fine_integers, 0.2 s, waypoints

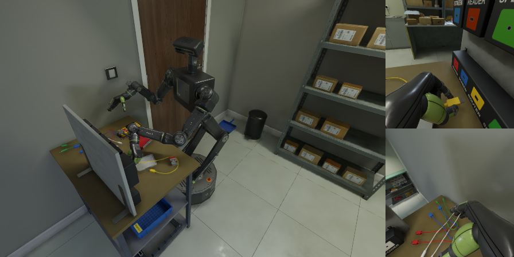R 512 -231 205, 50 59 -63, 76 -65 -1, 96, tips 15 -12 123, 21 106 124, 4 106 125, -13 107 122, -28 104 102. L 594 191 61, 60 17 -78, 25 -97 -2, 4, tips 17 -34 124, 16 -61 125, 7 -45 63, -10 -43 56, -22 -42 51. Base. Camera 728 1006 909, -47 -65 -60, -82 57 3
51154,-23116,20542,-23176,-10543,-10985,9600,1497,-1206,12306,2110,10567,12423,395,10636,12531,-1254,10673,12161,-2815,10439,10221,59421,19098,6141,-28457,-3465,-10025,368,1650,-3418,12395,1576,-6087,12480,657,-4484,6260,-1006,-4314,5579,-2243,-4234,5105,0,0,0

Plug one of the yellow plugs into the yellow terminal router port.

51165,-23025,20550,-23139,-10503,-10982,9600,1492,-1200,12307,2112,10562,12425,393,10631,12533,-1256,10666,12164,-2816,10434,10224,60812,19356,5341,-28412,-3581,-10026,0,1693,-4427,12094,1753,-5053,12186,653,-4488,6255,-1015,-4323,5560,-2210,-4231,5125,-35,88,1
